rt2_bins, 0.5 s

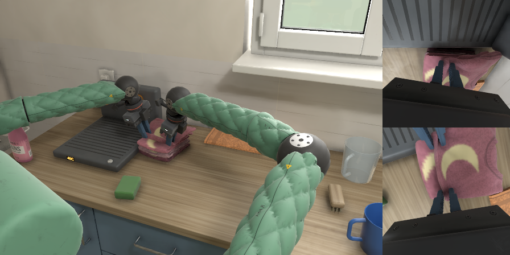R 892 182 80, 20 31 -93, 98 -11 18, 14. L 908 297 79, 21 -17 -96, 97 -12 23, 15. Camera -114 -372 744, 80 37 -47, 41 -91 -2

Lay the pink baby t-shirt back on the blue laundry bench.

0 133 127 129 129 114 128 241 132 127 129 127 114 128 246
